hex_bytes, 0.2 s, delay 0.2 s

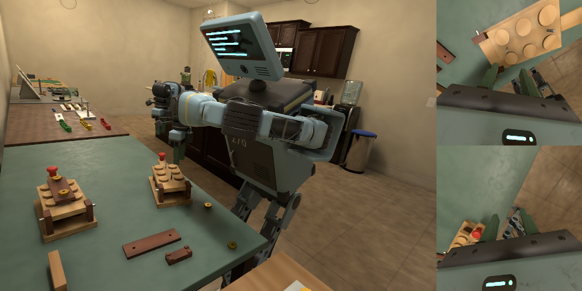R -267 341 1185, 0 100 0, 25 0 97, 45. L -118 351 850, 0 100 0, 23 0 97, 46. Base. Camera 512, 3 31 95, 100 -10 0

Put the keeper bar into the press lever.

8008008008008008009687F65DB8BD80080066F5DF800800800
